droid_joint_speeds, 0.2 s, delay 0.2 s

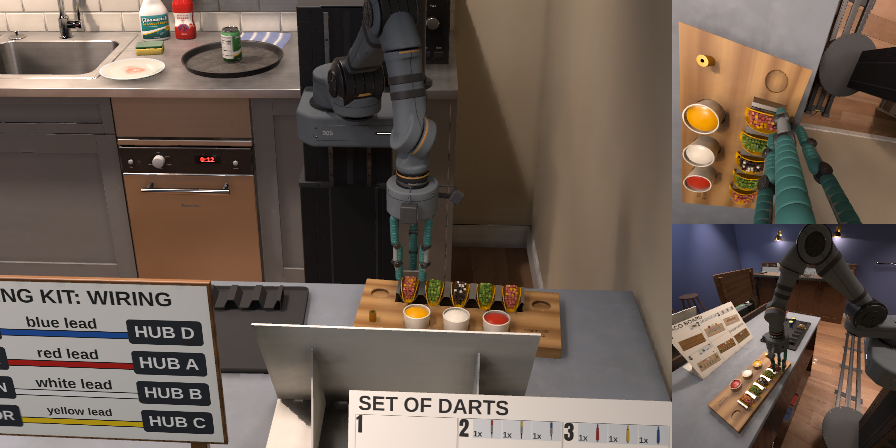R joints -18 -6 38 121 -6 24 52, 504 177 943, 0 0 -100, -57 -82 0, 37. Torso joints 863. Base. Camera 2099 204 1917, -87 -10 -48, -10 100 -3

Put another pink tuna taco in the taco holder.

[0.00, 0.00, 0.00, -0.01, -0.01, 0.00, 0.00, 0.66, 0.000, 0.000, 0.000, 0.00]
